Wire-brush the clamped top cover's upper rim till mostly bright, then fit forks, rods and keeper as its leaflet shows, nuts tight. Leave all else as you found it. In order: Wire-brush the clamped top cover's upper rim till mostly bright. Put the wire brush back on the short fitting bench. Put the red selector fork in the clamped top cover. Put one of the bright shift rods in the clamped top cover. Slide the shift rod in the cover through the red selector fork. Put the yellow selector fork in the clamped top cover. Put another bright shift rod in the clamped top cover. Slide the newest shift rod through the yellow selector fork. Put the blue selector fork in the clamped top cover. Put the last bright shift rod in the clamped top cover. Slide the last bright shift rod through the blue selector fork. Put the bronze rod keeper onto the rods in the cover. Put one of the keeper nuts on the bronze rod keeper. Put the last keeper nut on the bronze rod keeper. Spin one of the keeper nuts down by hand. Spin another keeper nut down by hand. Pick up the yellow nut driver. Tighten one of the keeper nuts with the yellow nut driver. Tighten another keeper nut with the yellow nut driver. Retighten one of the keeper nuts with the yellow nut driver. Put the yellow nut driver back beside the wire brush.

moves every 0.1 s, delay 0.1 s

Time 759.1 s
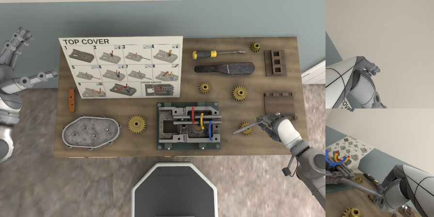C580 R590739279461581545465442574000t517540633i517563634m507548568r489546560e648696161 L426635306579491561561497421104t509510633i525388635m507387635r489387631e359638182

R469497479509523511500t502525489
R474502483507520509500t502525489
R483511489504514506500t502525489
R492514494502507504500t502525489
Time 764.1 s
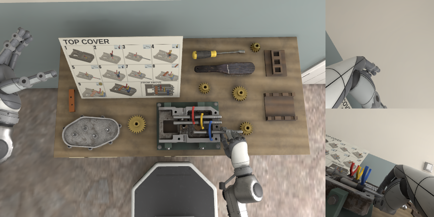C580 R557747271471567568503429571004t516537633i517566634m507548568r489546560e576722135 L426635306579491561561497421104t509510633i525388635m507387635r489387631e359637183

R513499501t499496500m500500502r500499504e506500501
R524498501500500500500i499501500m500498507r500497507e518500502
R535499501t499497501i499501501m500499509r500497507e527499502
R542499500r500499506e529498502
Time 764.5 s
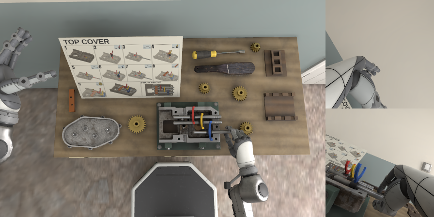C580 R563746271471567568502429571009t516533633i517569635m507547572r489544565e579722135 L425635306579491561561497421104t509510633i525388635m507387635r489387631e359637183

R543498501m500501505r500500504
R539497502r500500503
R522492505m500500502
R505488508m500500502r500500501
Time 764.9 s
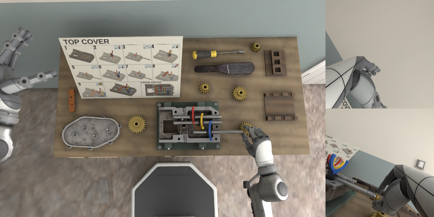C580 R578745272470567568502429571011t515531634i516570636m507547578r489543570e592720136 L426635306579491561561497421104t509510633i525388635m507387635r489387631e359638183

R491491506
R484496502
R479499499
R476499499
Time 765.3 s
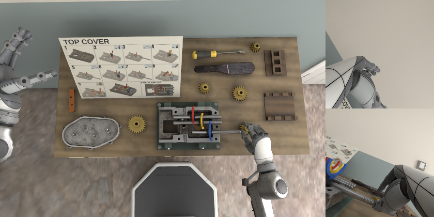C580 R575742274471567568502429571011t515531634i516570636m507547580r489543571e596721138 L426635306579491561561497421104t509510633i525388635m507387635r489387631e359638182

R476499499
R477499499
R478500499
R479500499
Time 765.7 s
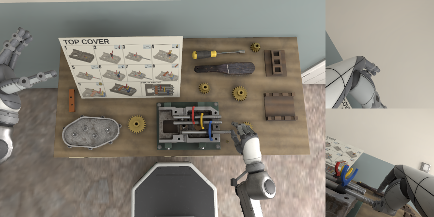C580 R566742274471567568502429571011t515531635i516570636m507547580r489543571e589722138 L426635306579491561561497421104t509510633i525388635m507387635r489387631e359638183

R484499499
R489499499
R495500499t500500499
R499500499
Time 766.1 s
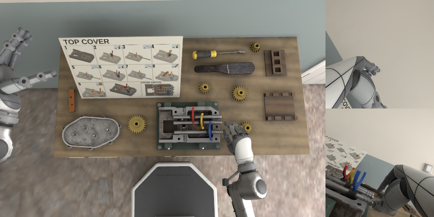C580 R559742274471567568502429571011t515531635i516570636m507547580r489543571e584723138 L426635306579491561561497421104t509510633i525388635m507387635r489387631e359638183

hold
R501499499
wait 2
Rt500500501 Li499500500m500507500r500502500
Li496500500m499528494r499521500
Li493500500m499554474r499555485
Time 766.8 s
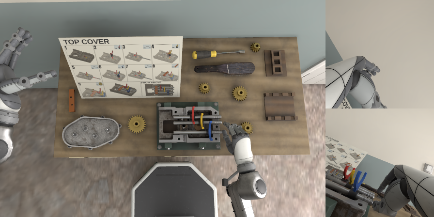C580 R559742274471567568502429571011t515531634i516570636m507547580r489543571e584723138 L426635306579491561561497421104t509510633i525387635m506389635r489387631e359637183

Li493500500m500554451r500562458
Lr501543444
Lr502515458
Lm501502492
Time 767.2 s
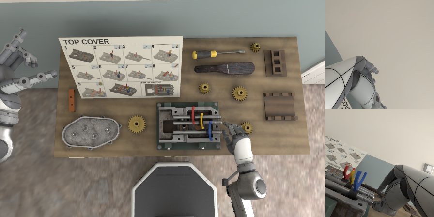C580 R559742274471567568502429571011t515531635i516570636m507547580r489543571e584723138 L426635306579491561561497421074t509510633i517388634m506451591r488455591e359637183

Lm501501494r501500494
hold
R504497499 L501499499500500498500
R514488499 L500502498498498490500
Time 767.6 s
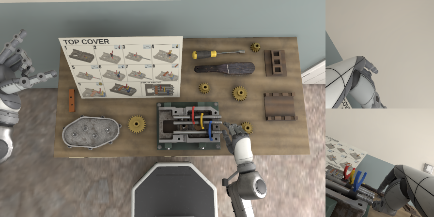C580 R559742274471567568502429571011t515531635i516570636m507547580r489543571e584723138 L426635306579491561561497421074t509510633i517388634m507453581r490457571e359637183

R521482499502497498500 L499505498496497482500
R519482497506490493500 L499507498494496475500
R513489494511483488500 L499508498493495471500
R507497493514478484500e519498506 L498510498492495469500
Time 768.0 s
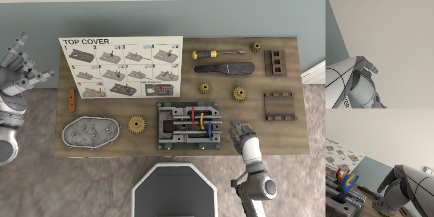C580 R565737274470566569495427568011t515531635i516570636m507547580r489543571e597721139 L425636306573477564561479423074t509510633i517388634m507453580r490457571e359641183

R503504493515476483500e517501512 L497511498493495469500
R501507493515475483500e522501517 L498513498493494468500e502530506
R501508494515475483500 L499514498493494468500
R502509494515475483500 L500516498494494469500
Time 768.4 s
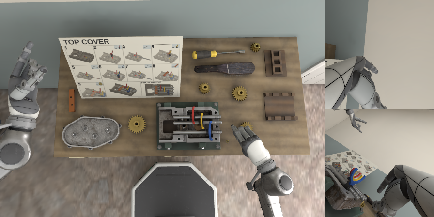C580 R566737271462560571458421544011t515531635i516570636m507547580r489543571e605720143 L422640306552455573549446432074t509510633i517388634m507453580r490457571e359650185

R502508494514475483500 L500517498495494469500
R502507494514475483500 L500518498495494469500
R502507494515474482500 L499518498495493468500
R501507494515475483500 L499518498495493469500
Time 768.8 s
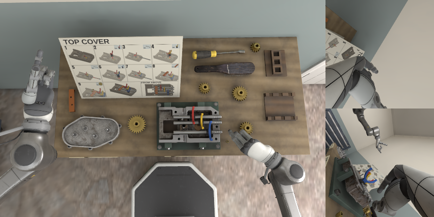C580 R566740269452556568429430508011t515531635i516570636m507547580r489543571e619719153 L420647306522444580524424440074t509510633i517388634m507453580r490457571e362667188

R501507494514475483500 L499519498495493469500e519545510
R501508493514475482500 L499519498496492469500
R501507494514475482500 L499519499496492468500
R501507494514475482500 L499520499496492468500
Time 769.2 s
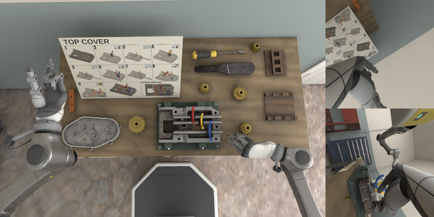C580 R566743266443555561418452467011t515531635i516570636m507547580r489543571e632715165 L418656306488447584493416446074t509510633i517388634m507453580r490457571e370685192

R500507494514475482500e521488534 L499520499497491469500
R499506494515475483500 L498521499497490470500
R499505494514476484500 L497521500497490469500
R500504495511481486500 L497521500497489469500
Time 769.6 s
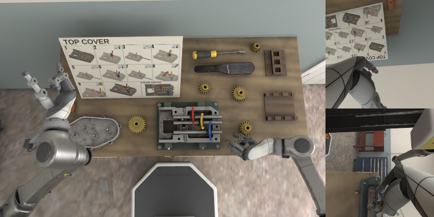C580 R566746264438558552428483433011t515531635i516570636m507547580r489543571e641710178 L416665306457464583462424447074t509510633i517388634m507453580r490457571e381701196

R500503497507486490500 L497522500497489469500
L497523499497488470500
R500500499501498498500 L495523500497488470500
L495524500497487470500
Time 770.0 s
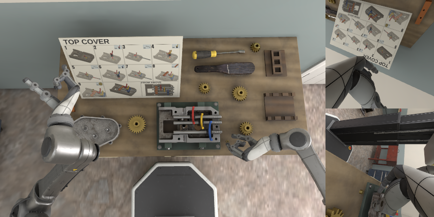C580 R566747263436561546442501419011t515531635i516570636m507547580r489543571e645706186 L414676306434492575441443442074t509510633i517388634m507453580r490457571e394714200

L495525500497487470500
L494526501497486471500e537521509
L494527501497485471500e537519509
L494528501497484471500e536517509
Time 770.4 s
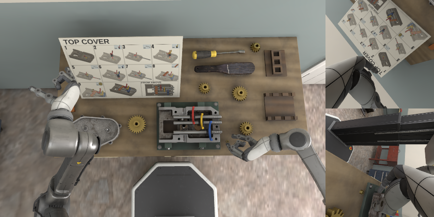C580 R566747262437562547442502419011t515531635i516570636m507547580r489543571e645706186 L411688306425526561433468432074t509510633i517388634m507453580r490457571e407723204

L493529501497484472500e534514509
L492530501497483473500
L491531501497482473500
L491534501496482473500
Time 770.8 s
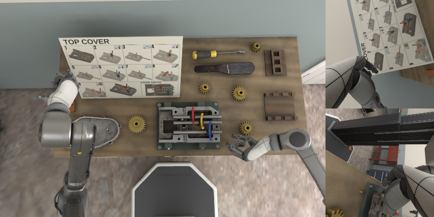C580 R566748263437562547442502419011t515531635i516570636m507547580r489543571e645706186 L409702306431559543443491419074t509510633i517388634m507453580r490457571e422729207

L491535501496481474500
L491538501496480475500e517504505
L491541502495480476500e505502500
L489545501495479476500e498500496
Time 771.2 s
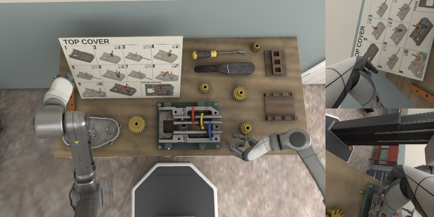C580 R566748263437562547442502419011t515531635i516570636m507547580r489543571e645706186 L406716306447581524463503407074t509510633i517388634m507453580r490457571e432732210

L489547501495479477500e501501496
L489549500495479479500e500501495
L492546500496482482500e501501496
L494537499498489489500e499501493
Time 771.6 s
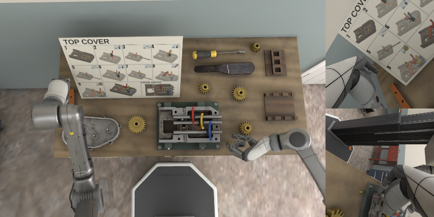C580 R566748262437562547442502419011t515531635i516570636m507547580r489543571e645706186 L403736306474596505494503400074t509510633i517388634m507453580r490457571e432732208

L497526499500495495500e500502493
L499513499
hold
hold
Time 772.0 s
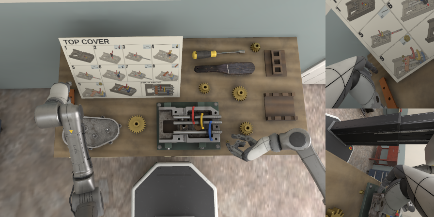C580 R566748262437562547442502419011t515531635i516570636m507547580r489543571e645706186 L402751306488599499509500400074t509510633i517388634m507453580r490457571e432733206

hold
hold
R499499499 L499499499
R498499498 L499498498
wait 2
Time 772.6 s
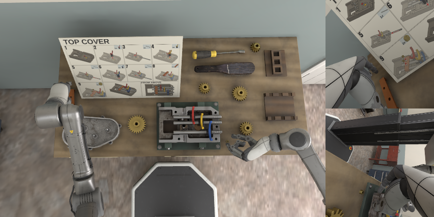C580 R566747262437562547442502419011t515531635i516570636m507547580r489543571e645706186 L402751306488599499508500400074t509510633i517388634m507453580r490457571e432733205

hold
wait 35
L500506499500498500500
L500513499500495500500e501501495
L500514498e496500492
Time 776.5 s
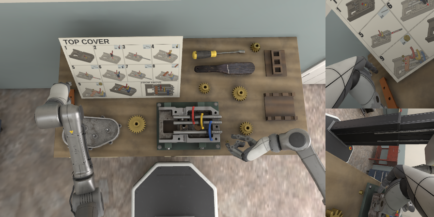C580 R566747262437562547442502419011t515531635i516570636m507547580r489543571e645706186 L402752306488599499509500400074t509510633i517388634m507453580r490457571e433733205

L499512498501498500500e494499492
R499499499 L500510499501499500500e497500494
L500509499
hold
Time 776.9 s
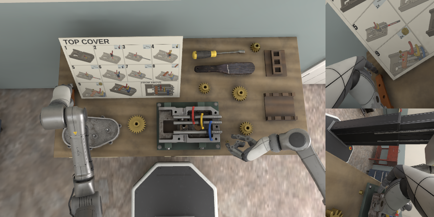C580 R565747262437562547442502419011t515531635i516570636m507547580r489543571e645706186 L402757306488599499514501401074t509510633i517388634m507453580r490457571e432733202

hold
hold
L499500499
Lt501496501i500507502
Lt501493501i500510502
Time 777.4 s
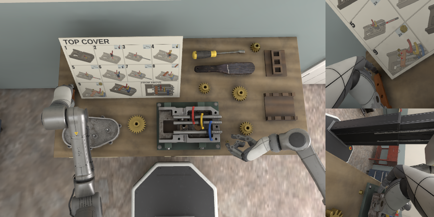C580 R565747262437562547442502419011t515531635i516570636m507547580r489543571e645706186 L402759306488599499514501401073t509510633i517388634m507453580r490457571e432733201

Li500508501
L500499499t500499500i499500500
Lt500491502i500508502m500500498r500500499
Lt500483503i500517503m500500496r500500497
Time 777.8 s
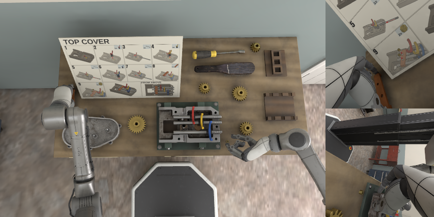C580 R565747262437562546442502419011t515531635i516570636m507547580r489543571e645706186 L402759306488599499514501401067t509506634i516393635m507453580r490457571e432733201

Lt500477503i501524502
Lt500478502m500500496r500500497
Lt500477502m500500497r500500497
Lt500477502m500500497r500500497
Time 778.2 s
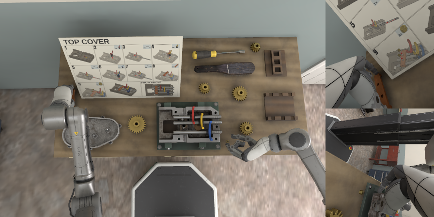C580 R565747262437562547442502419011t515531635i516570636m507547580r489543571e645706186 L402758306488599499514501401064t509505634i517396636m507453575r490457568e432733202

Lt500477502m500500497r500500497
L500497499t500477502m500500497r500499497
L500487499t500477502m500500497r500499497
L501475498500501500500t500477502m500500497
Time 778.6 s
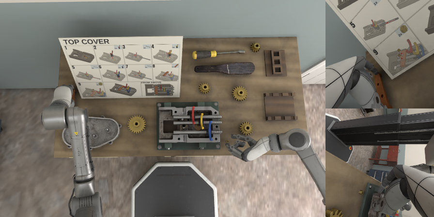C580 R565747262437562547442502419011t515531635i516570636m507547580r489543571e645706186 L402758306488599499514501401064t510505634i517396636m507453572r490456563e432733202

L508466491500507500500t499477502m500499497r499499498
L516462482500515500500t499477502
L525463472500522500500t499477502m500499499r500499499
L530466467500527499500t499477502m500499499r500498499
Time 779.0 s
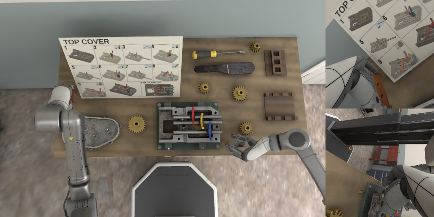C580 R565747262437562546442502419011t515531635i516570636m507547580r489543571e645706186 L406746303487599501504501400064t510505634i517396636m507452568r489455561e428732201

L533472471499530499500t499477502
L534479478499532499500t499477502i500521502
L535487486499532499500t499477502e481493500
L535490491499532499500t499477502e484493506
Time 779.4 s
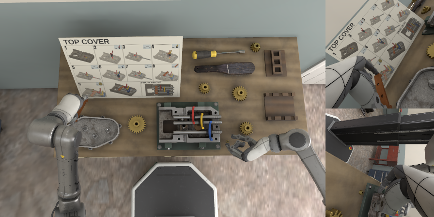C580 R565747262437562547442502419011t515531635i516570636m507547580r489543571e645706186 L419735292488599506464501407065t510505634i517396636m507451567r489453560e419730193

L535492494499531499500t499478502
L535493495499531498500t499478502
L534494494499532498500t499478502
L534493494500532499500t499477502
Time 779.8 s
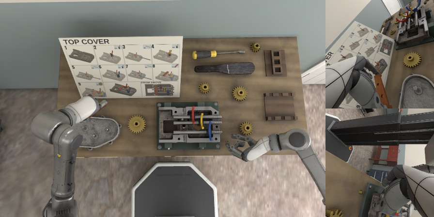C580 R565747262437562547442502419011t515531635i516570636m507547580r489543571e645706186 L436731289492599510423500436065t510505634i517396636m507451567r489453560e412727196

L534494495500531499500t499477502e492492522
L535494495500531499500t499478502e486487525
L535495495499532499500t499478502e480482528
L534495495499532499500t499478502e483482531
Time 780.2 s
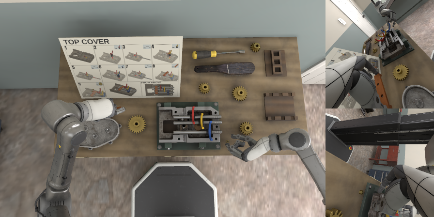C580 R565747262437562547442502419011t515531635i516570636m507547580r489543571e645706186 L450729287496599513403499476065t510505634i517396636m507451567r489453560e407722204

L534495495499531498500t499478502e484479534
L534495495500531498500t499477502e491481536
L534496495500531499500t499477502e494479539
L535496495500532499500t499477502i501522502e499479542
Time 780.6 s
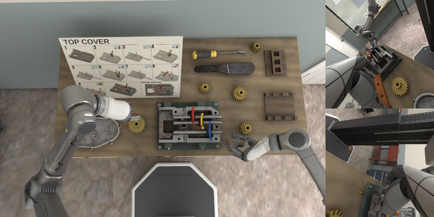C580 R565747262437562547442502419011t515531635i516570636m507547580r489543571e645706186 L464728285503599512402500521065t510505634i517396636m507451567r489453560e400714218

L535496495499531499500t499478502e501476545
L535497495499531499500t499478502e507477545
L535497495500531499500t499478502e512476546
L535497496500531499500t499477502e516475546
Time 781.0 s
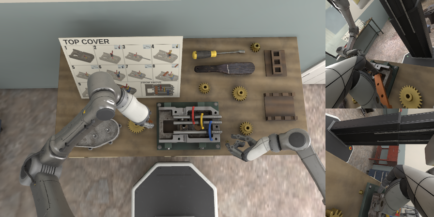C580 R565747262437562547442502419011t515531635i516570636m507547580r489543571e645706186 L477727283507599510418500557065t510505634i517396636m507451567r489453560e401705235

L534497496500531499500t499477502e519472548
L535498495499531499500t499477502e524470548
L538498494499531500500t499477502e532471546
L541498495500530500500t499478502e539471545
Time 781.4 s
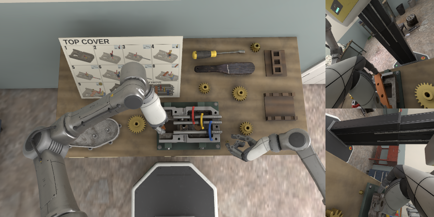C580 R565747262437562547442502419011t515531635i516570636m507547580r489543571e645706186 L492727281511599505451501587065t510505634i517396636m507451567r489453560e409694255

L545500494500526499500t499477502e546478539
L546503494500521499500t499477502e547480533
L534510495500513500500t499477502e536488520
L519517497501507500500t500477502
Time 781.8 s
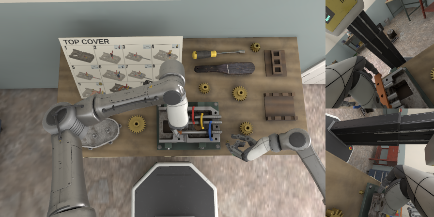C580 R566747262437562546442502419011t515531635i516570636m507547580r489543571e645706186 L511728279512599500487501599065t510505634i517396636m507451567r489453560e427684271

L508521497t500477502
L503518498t500477502
L501510499t500478502
L500503499t500478502
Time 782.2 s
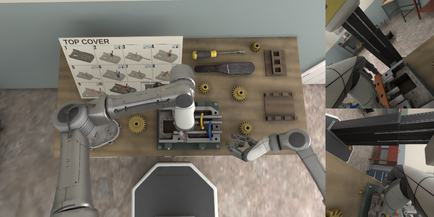C580 R565747262437562547442502419011t515531635i516570636m507547580r489543571e645706186 L517736279512599500493501600065t510505634i517396636m507451567r489453560e433686272

Lt500477502
L499499499t500477502
L499499499500500499500t500477502
L498500498500499498500t500478502
L498502497500499498500t500478502
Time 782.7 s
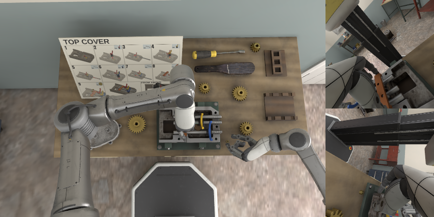C580 R566747262437562547442502419011t515531635i516570636m507547580r489543571e645706186 L517737279512599500493501600065t510504634i517396636m507451567r489453560e433687272

L498503497500499498500t500477502
L499504498t500477502
L499504499t500477502
L500504499t500478502
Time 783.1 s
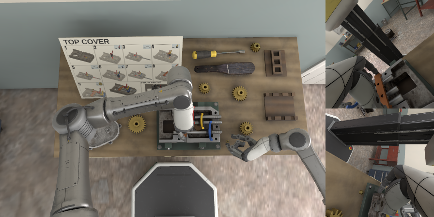C580 R566747262437562547442502419011t515531635i516570636m507547580r489543571e645706186 L517738278514599500492501600065t510504634i517396636m507451567r489453560e432688270

L499504499t500478502
L499504499t500477502
L499504499t500477502
L499504499t500477502
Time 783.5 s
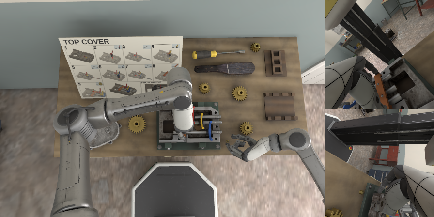C580 R566747262437562547442502419011t515531635i516570636m507547580r489543571e645706186 L517741278514599500492501600065t510505634i518396636m507451567r489453560e432689270

L499504499t500477502
L499504499t500477502
Lt500477502
Lt500477502
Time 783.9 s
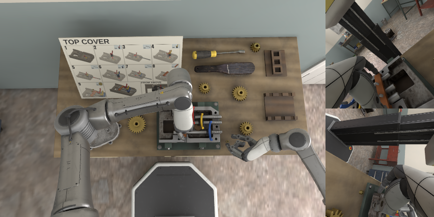C580 R566747262437562547442502419011t515531635i516570636m507547580r489543571e645706186 L517743278514599500492501600065t510504634i518396636m507451567r489453560e433690269

Lt500477502
Lt500477502
Lt500483502i499516502
Lt500494501i500505501
Lt500501500i500499500
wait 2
Lt500500501i500500501
Lt500501500i500498500
Lt500502500
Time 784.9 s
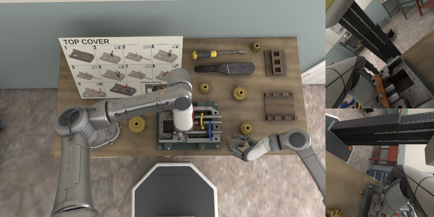C580 R566747262437562547442502419011t515531635i516570636m507547580r489543571e645706186 L517743278514599500492501600069t509507634i517393636m507451567r489453560e432690269

hold
hold
Li500498499m500501505r500502505
Lt500501500i499497499m500502508r500503507
Lm500502508r500503507
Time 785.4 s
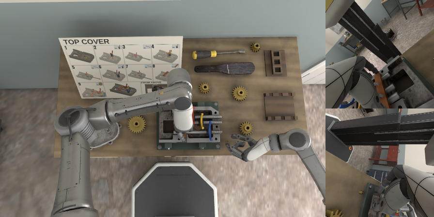C580 R566747262437562547442502419011t515531635i516570636m507547580r489543571e645706186 L517743278514599500492501600071t509508633i517391635m507452569r489454561e432690269

Lm500500507r500501506
hold
L499493499m500499503
L499486499r500500501
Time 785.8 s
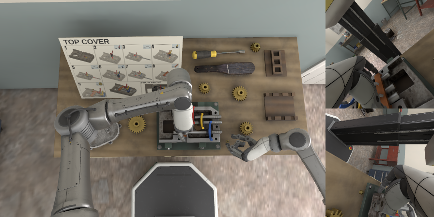C580 R566747262437562547442502419011t515531635i516570636m507547580r489543571e645706186 L517743278514599500492501600072t509509633i517388635m507453578r489456570e432690269

L499483499
L499485498
L499491499
hold
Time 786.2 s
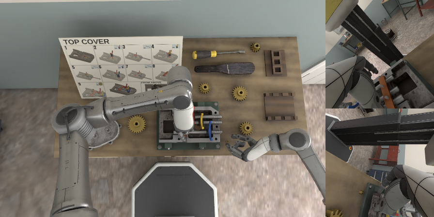C580 R566747262437562547442502419011t515531635i516570636m507547580r489543571e645706186 L517737278515599500492501600073t509509633i517389635m507453580r489456571e432688271

L500499499
hold
hold
hold
Rt500502499i500498499 L499487499
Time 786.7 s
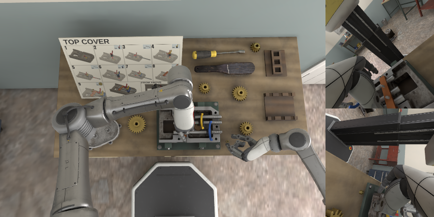C580 R566747262437562547442502419011t515531635i516570636m507547580r489543571e645706186 L517736278514599500492501600073t509509633i517389635m507453580r489456571e432687271

Rt501508498i501492498m500500499r500500499 L497474499499499500500
Rt500502500i500498500m499500500r500500501 L490468501498494502500
Rt500504499i500496499r500500499 L481472502496487505500
Rt501513496i502488496m500500497r500500497 L472482504493480508500
